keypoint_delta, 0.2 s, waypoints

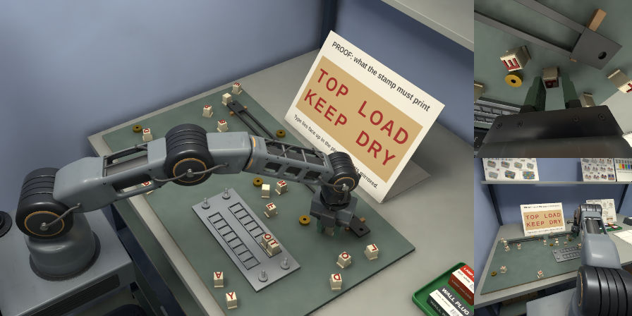R 220 1027 844, 0 100 2, 90 1 -43, 30. Base. Camera 1070, 0 69 73, 100 0 0

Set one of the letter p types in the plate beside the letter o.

R500500500527500487473500513 B500500500
